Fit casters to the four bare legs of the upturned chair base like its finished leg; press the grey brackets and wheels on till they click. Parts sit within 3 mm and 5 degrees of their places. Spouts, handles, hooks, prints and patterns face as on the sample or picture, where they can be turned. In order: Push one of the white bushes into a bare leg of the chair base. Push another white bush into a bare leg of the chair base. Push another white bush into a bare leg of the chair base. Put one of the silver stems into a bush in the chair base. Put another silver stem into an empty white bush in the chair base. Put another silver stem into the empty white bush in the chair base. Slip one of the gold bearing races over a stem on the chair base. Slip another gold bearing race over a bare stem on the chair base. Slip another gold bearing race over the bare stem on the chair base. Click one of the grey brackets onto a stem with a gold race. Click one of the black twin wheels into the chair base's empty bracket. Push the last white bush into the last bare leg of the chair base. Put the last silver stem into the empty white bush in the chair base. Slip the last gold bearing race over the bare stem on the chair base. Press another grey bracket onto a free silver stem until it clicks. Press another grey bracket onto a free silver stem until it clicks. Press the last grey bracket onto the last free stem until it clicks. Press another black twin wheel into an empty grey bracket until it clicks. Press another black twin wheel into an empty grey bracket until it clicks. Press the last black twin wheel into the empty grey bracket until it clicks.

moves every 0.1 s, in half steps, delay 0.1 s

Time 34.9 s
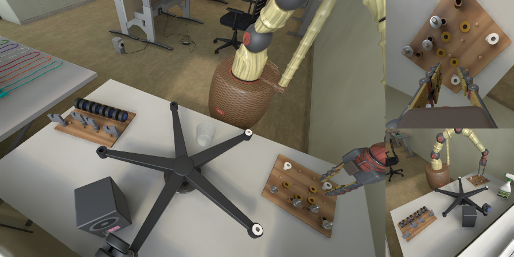C551 R635648308500600500483500599037e606514387

R551530527501494497500
R529524518
R511516509
hold
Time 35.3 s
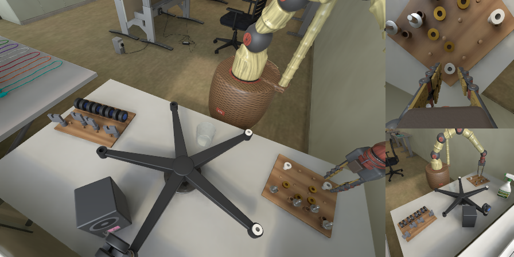C551 R643654312500600500481500598037e610517386

hold
R501496502
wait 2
R499504503
R499512503
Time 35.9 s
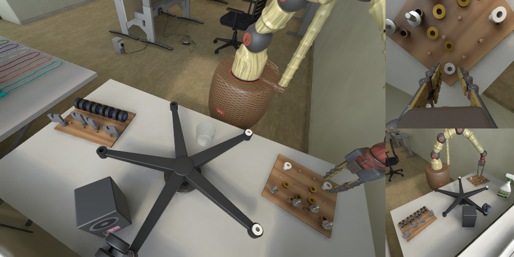C551 R643654312501600500481500598037e610517386

R499518504
R501516504
hold
R499500503498498501500
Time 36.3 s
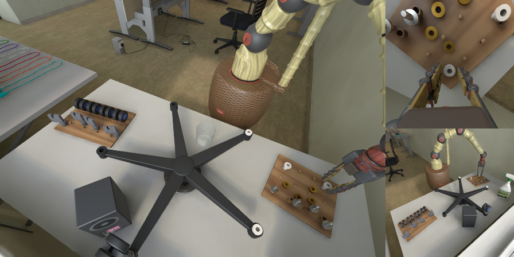C551 R643658312501600500481500598037e611519384

R499496503
R499498503500500500463
hold
R501496502
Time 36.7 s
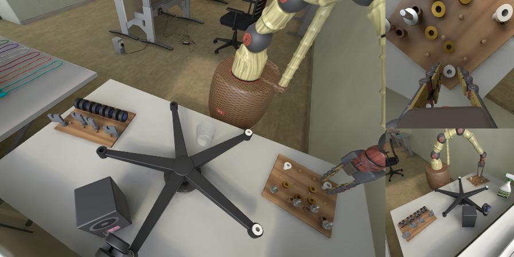C551 R643658312500600500480500598037e611519384

hold
hold
hold
hold
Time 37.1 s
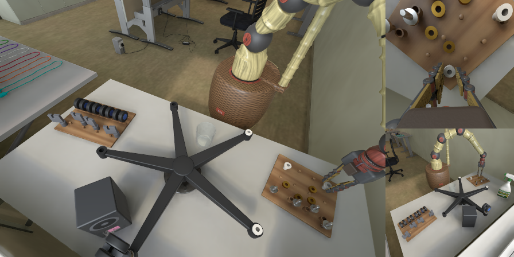C551 R643658312501600500480500598026e611519384

hold
hold
hold
R499474503
R499454503
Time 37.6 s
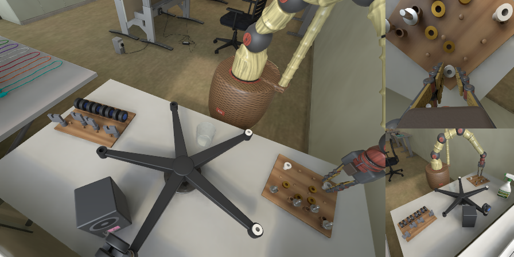C551 R643657312500600500480500598026e610518385

R494450506498502501500
R482466515500504500500
R461470524502508499500
R441462532501512497500
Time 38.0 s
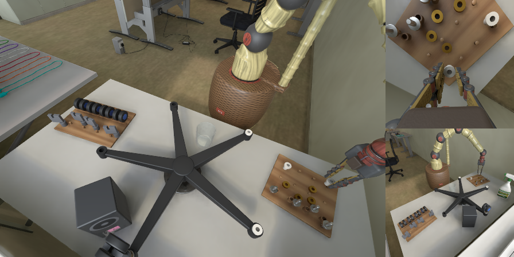C551 R637648315501600500484500599026e607513389

R419454546503516497500
R403448556503520497500
R395446559504522499500
R393448559506524498500
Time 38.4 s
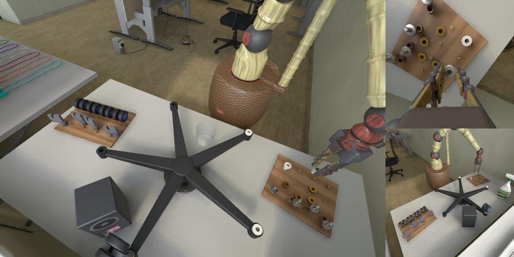C551 R620640324504600500496500600026e596502400

R396450560506524498500
R394450561506522498500
R392456562506522500500
R390462562506524500500
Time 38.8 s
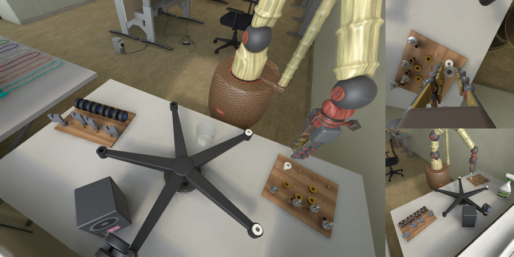C551 R599631336507600503512497599026e584493413

R388474563506524498500
R384480564506524498500
R384486564506524500500
R384488564506524500500
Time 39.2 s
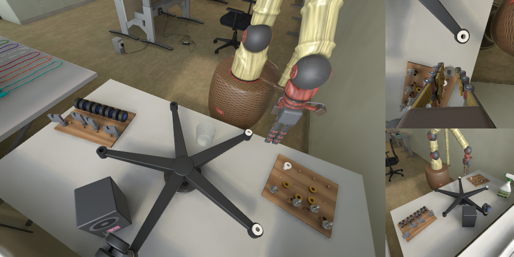C551 R576627348510599505529493595026e576489423

R384492564506524500500
R383492565506524500500
R383490565506524500500
R384490564508524499500
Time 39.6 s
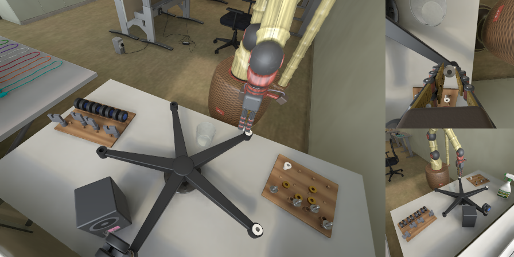C551 R549625362513599506547488588026e569487430

R384490564508524499500
R383492565509524501500
R383494565509522501500
R383496565509522501500
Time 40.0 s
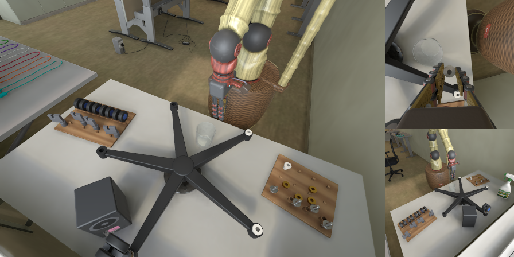C551 R529624374516598508559484579026e562487433

R383498565509524501500
R383500565509524501500
R383500565509524501500
R383502565509524501500
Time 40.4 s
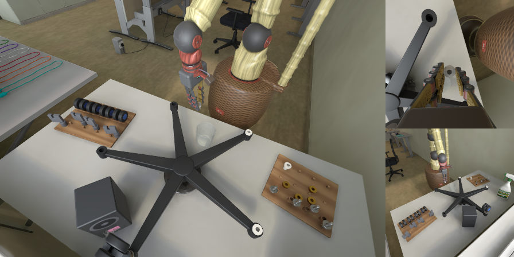C551 R505625386518598511571479567026e551489433

R388504561507522502500
R397508558507520502500
R419512546506516500500
R440516535506512500500
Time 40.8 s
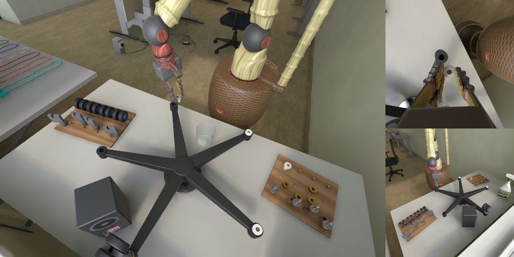C551 R485626398521597512580476555026e539493433

R464518518
R484514508
R498506501501500502500
hold
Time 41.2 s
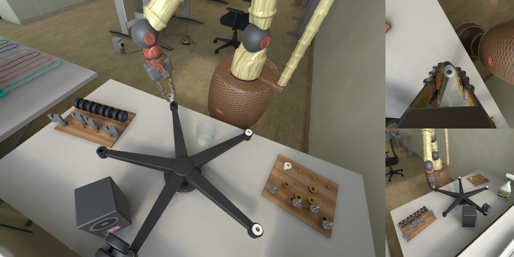C551 R480630400521597513581475553026e534495432

R503498501
hold
hold
hold
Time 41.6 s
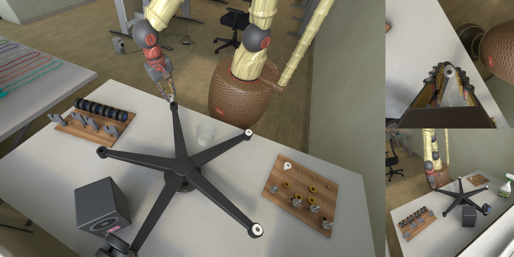C551 R480630400521597513581476553026e534495432

hold
R502496499
hold
hold
R503498501
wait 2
R509502497
R516508492
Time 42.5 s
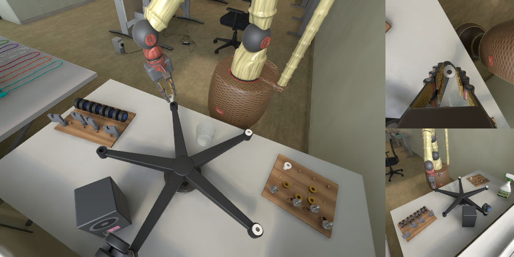C551 R481630399521597513581476553026e535495432

R516512492
R511512496
R506510498
R502506499
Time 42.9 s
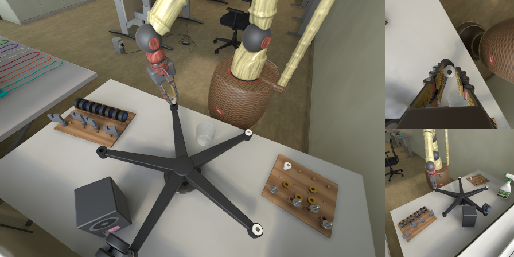C551 R483633398521597513581475553026e534496431

R500502500
R498500501
R498500501
R497500499
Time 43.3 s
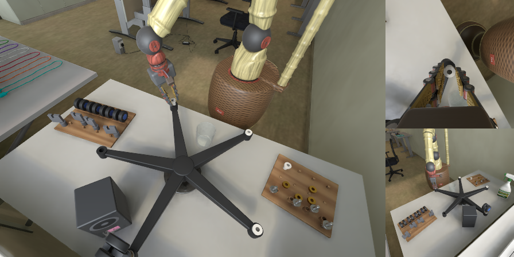C551 R483634398521597513581475553026e534496430

R497500499499500503500
R498502501496500506500
R503502503492500513500
R506504506489500518500
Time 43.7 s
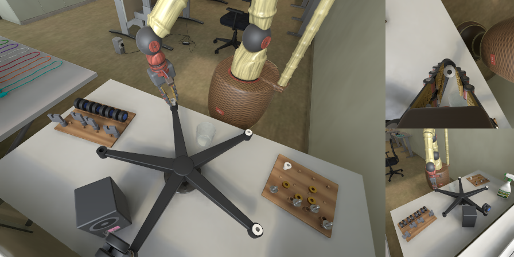C551 R483634398519597512582477553026e536495432

R509504508488500521500
R509504508487500519500
R509506508489500516500
R509506508490500514500
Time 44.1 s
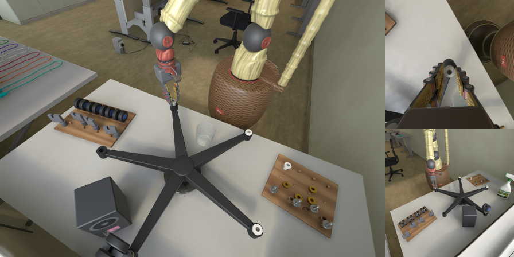C551 R484634398505600503584495554026e544492437

hold
R506504504
hold
hold
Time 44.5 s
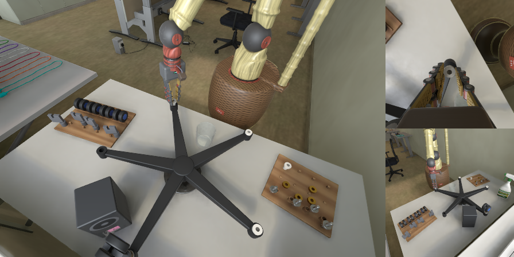C551 R484635399500600499584501554026e546491438

R503500503500500500510
R503498501500500500507
hold
R503496501
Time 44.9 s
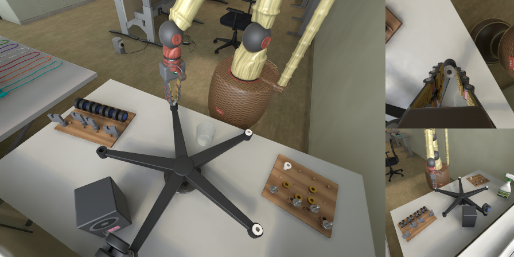C551 R484635399499600499584501554026e547491438

R503488501
R503478501
R501480502
hold
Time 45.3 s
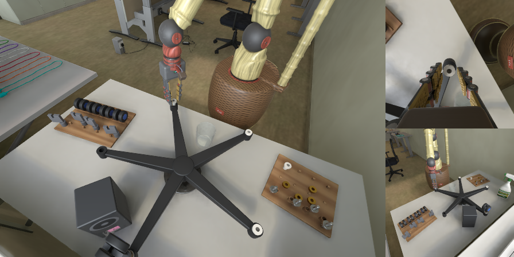C551 R485632399500600500584501554034e548490439

hold
R500498500500500500467
R501496502
hold
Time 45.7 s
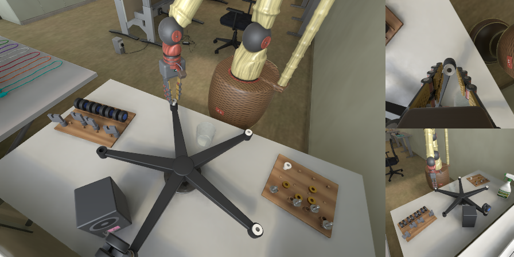C551 R485632399500600500584500554026e548490439

hold
hold
hold
R501500502
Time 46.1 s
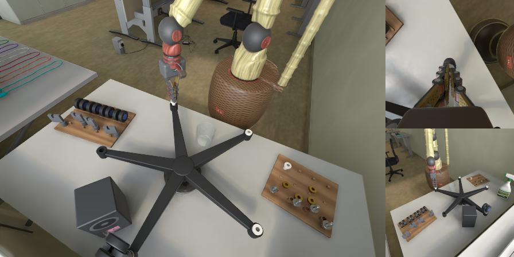C551 R485632399500600500584501554000e548490439

R503510501
R503520503
R503522503
R503520503
